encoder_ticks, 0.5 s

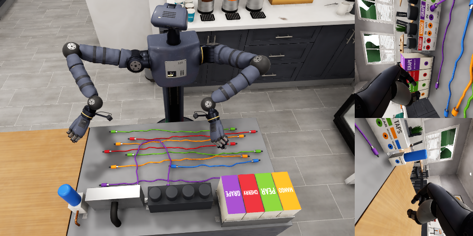R joints 9 110 -27 123 33 -64 55, 434 -578 1055, -4 -66 -75, 97 -20 12, 7, tips 16 31 124, 16 63 125, 6 43 74, -10 40 66, -21 39 60. L joints 113 31 -121 113 45 -76 52, 591 178 1052, 31 62 -72, -89 45 0, 7, tips 15 -31 124, 15 -62 125, 6 -44 74, -10 -40 66, -21 -39 60. Torso joints 721. Base. Camera 1160 -129 2052, -61 8 -79, 15 99 -2
2146,3301,1743,3443,2427,1319,2673,7,16,31,124,16,63,125,6,43,74,-10,40,66,-21,39,60,3336,2402,667,3331,2556,1185,2639,7,15,-31,124,15,-62,125,6,-44,74,-10,-40,66,-21,-39,60,721,0,0,2048

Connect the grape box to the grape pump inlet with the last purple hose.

2424,3137,1486,3407,2407,1223,2632,7,15,31,124,16,62,125,6,43,74,-10,40,66,-21,39,60,3336,2401,667,3330,2556,1185,2639,7,15,-31,124,16,-62,125,6,-44,74,-10,-41,66,-21,-39,60,721,0,0,2048
